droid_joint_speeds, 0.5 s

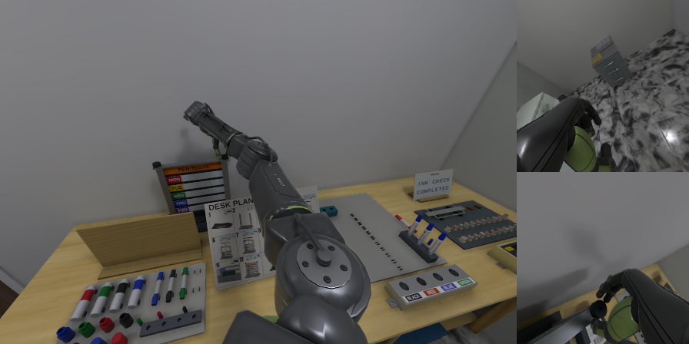R joints 89 56 -65 41 32 -102 79, 480 -684 327, -1 0 -100, -29 -96 1, 33, tips 14 22 124, 24 70 125, 6 71 126, -10 42 56, -22 41 51. L joints 102 71 -86 77 62 -84 53, 521 566 351, -2 -3 -100, -66 -75 4, 19, tips 17 -23 106, 17 -71 108, 6 -44 74, -10 -40 66, -21 -39 60. Torso joints 468. Base. Head -66 31. Camera 60 -83 679, 34 -78 -52, -92 -40 0

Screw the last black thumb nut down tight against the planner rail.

[-0.15, 0.37, 0.03, 0.57, 0.31, 0.31, -0.52, 0.65, 0.002, 0.000, 0.000, -0.002, 0.004, 0.000, 0.002, 0.004, 0.000, 0.000, -0.001, 0.009, 0.003, -0.005, 0.009, 0.00, 0.01, 0.00, 0.01, 0.00, 0.01, 0.01, 0.80, 0.000, 0.000, 0.000, 0.000, 0.000, 0.000, 0.000, 0.000, 0.000, 0.000, 0.000, 0.000, 0.000, 0.000, 0.000, 0.003, 0.000, 0.000, 0.000, 0.00, 0.00]
